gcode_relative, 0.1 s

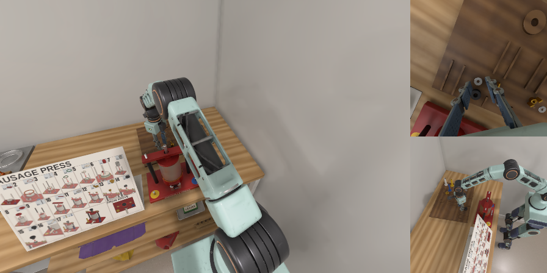R 652 122 54, 0 0 -100, 70 -71 0, 40. Base. Camera -4 106 710, 67 -25 -70, -36 -93 0

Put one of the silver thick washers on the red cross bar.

G91 G1 X-0.4 Y0.2 Z-2.5
